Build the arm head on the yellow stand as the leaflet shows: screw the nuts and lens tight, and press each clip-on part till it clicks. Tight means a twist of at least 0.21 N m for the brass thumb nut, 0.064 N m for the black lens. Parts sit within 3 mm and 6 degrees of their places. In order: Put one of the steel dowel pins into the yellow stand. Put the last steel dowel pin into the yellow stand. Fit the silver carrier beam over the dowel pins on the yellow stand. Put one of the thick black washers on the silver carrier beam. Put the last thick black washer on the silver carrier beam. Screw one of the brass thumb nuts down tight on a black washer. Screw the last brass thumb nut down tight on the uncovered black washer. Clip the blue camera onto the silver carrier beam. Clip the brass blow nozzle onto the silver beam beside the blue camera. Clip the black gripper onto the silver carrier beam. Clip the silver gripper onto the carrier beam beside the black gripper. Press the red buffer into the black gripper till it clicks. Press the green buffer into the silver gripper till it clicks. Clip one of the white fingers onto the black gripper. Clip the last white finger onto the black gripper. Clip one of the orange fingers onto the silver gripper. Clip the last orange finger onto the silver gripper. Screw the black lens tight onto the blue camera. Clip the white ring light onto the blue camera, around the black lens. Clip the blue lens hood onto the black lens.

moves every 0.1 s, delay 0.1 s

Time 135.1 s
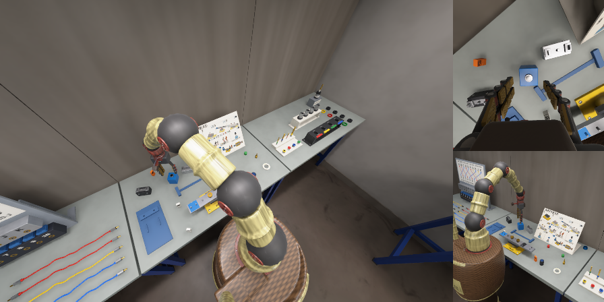C551 R405713374500600500600500503070e467576322

hold
hold
hold
R503506502
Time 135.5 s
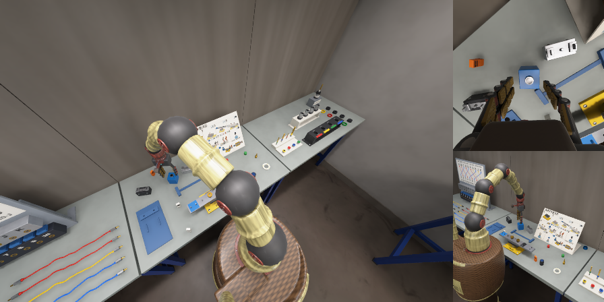C551 R405716374499600500600501503070e466577323

R503515504500501500500
R503524503
R502527501
R502522499
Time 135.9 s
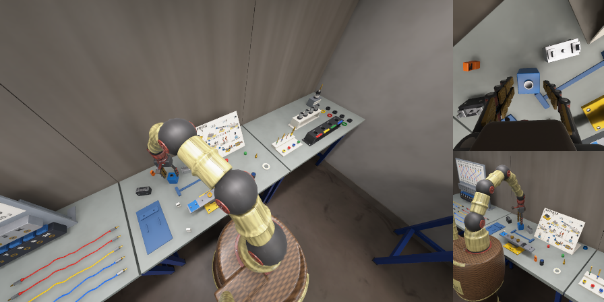C551 R405724376500600500600500502070e463583326

R501514499
R502505499
hold
hold
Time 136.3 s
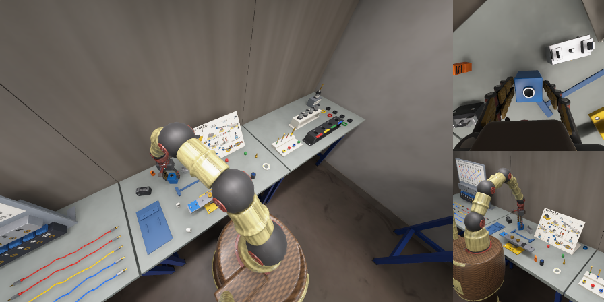C551 R406730375500600500600500502070e463585327

R501498500500500501471
hold
hold
hold
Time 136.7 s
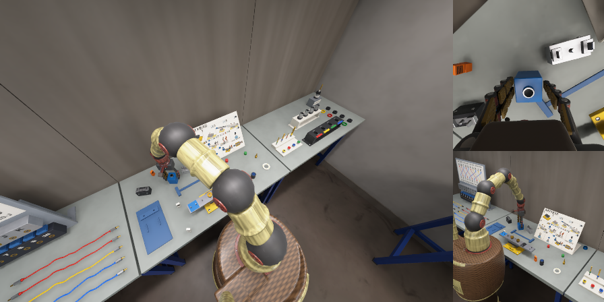C551 R405729376499600500600501502068e463585327

R502498499
hold
hold
hold
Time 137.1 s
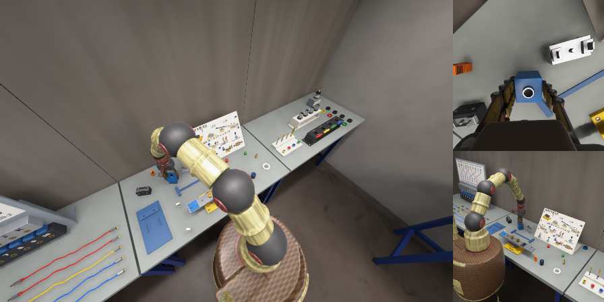C551 R405729375499600500600501502056e463585327

hold
hold
hold
R503488497
R507477493500499500500
